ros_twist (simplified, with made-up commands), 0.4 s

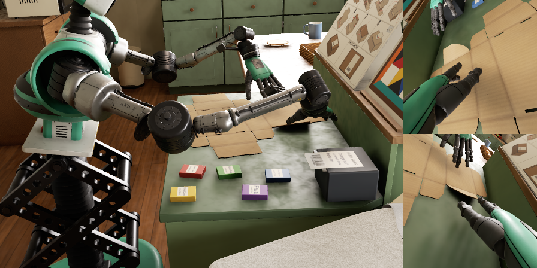R 651 -278 42, 0 6 -100, 43 90 6, 49, tips 69 88 87, 34 146 93, 6 157 97, -23 148 94, -49 123 83. L 602 97 30, -2 7 -100, -34 94 7, 40, tips 69 -88 87, 35 -146 93, 8 -139 116, -23 -148 93, -49 -124 82. Base. Camera 271 -1309 567, 9 90 -42, 99 -12 -5

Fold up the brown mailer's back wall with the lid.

right_twist: {linear: {x: -0.008, y: -0.004, z: -0.088}, angular: {x: -0.03, y: 0.05, z: 0.08}}
right_gripper: {position: 0.049}
right_thumb: {thumb_x: 0.000, thumb_y: 0.000, thumb_z: 0.000}
right_index: {index_x: 0.000, index_y: 0.000, index_z: 0.000}
right_middle: {middle_x: 0.000, middle_y: 0.000, middle_z: 0.000}
right_ring: {ring_x: 0.000, ring_y: 0.000, ring_z: 0.000}
right_little: {little_x: 0.000, little_y: 0.000, little_z: 0.000}
left_twist: {linear: {x: -0.224, y: 0.028, z: -0.013}, angular: {x: -0.04, y: -0.01, z: 0.02}}
left_gripper: {position: 0.049}
left_thumb: {thumb_x: 0.000, thumb_y: 0.000, thumb_z: 0.000}
left_index: {index_x: 0.000, index_y: 0.000, index_z: 0.000}
left_middle: {middle_x: -0.003, middle_y: -0.017, middle_z: -0.022}
left_ring: {ring_x: 0.000, ring_y: 0.000, ring_z: 0.000}
left_little: {little_x: 0.000, little_y: 0.000, little_z: 0.000}
cmd_vel: {linear: {x: 0.000, y: 0.000}, angular: {z: 0.000}}
